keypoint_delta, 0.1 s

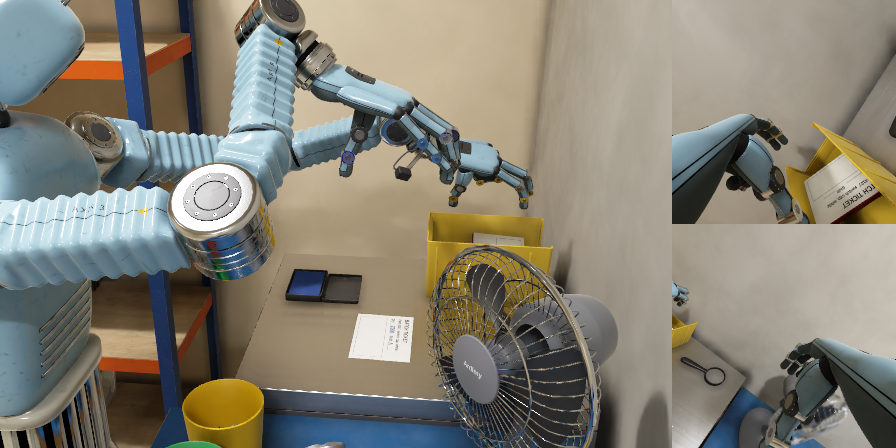R 79 303 891, 0 100 0, 99 0 -11, 108, tips 16 23 126, 25 155 127, 7 155 127, -11 156 122, -28 156 103. L 293 497 1268, 16 92 37, -98 9 19, 108, tips 16 -24 126, 26 -155 127, 7 -156 127, -9 -63 72, -21 -61 63. Camera 689, 0 40 92, 100 0 0

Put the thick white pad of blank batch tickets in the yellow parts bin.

R500500500500500500500500500 L481476502493506482494511482t500501500i500500500m500499500r500500499l500500499
